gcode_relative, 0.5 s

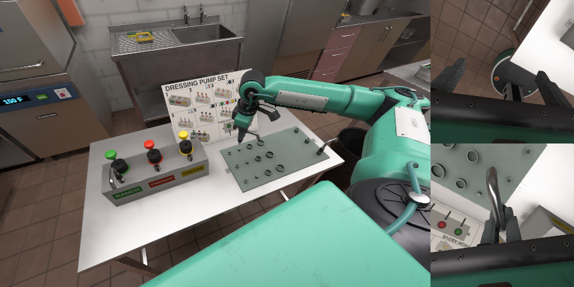R 485 -335 179, 2 2 -100, -61 79 0, 10. L 449 392 276, 0 0 -100, 26 -97 0, 110. Base. Head -27 48. Camera 124 -36 649, 59 -30 -75, -46 -89 0

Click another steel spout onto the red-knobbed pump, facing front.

T1 G91 G1 X14.9 Y115.8 Z21.9 A-0.1 B0.5 C-14.0 S0.3
T2 G91 G1 X0.1 Y0.4 Z-0.2
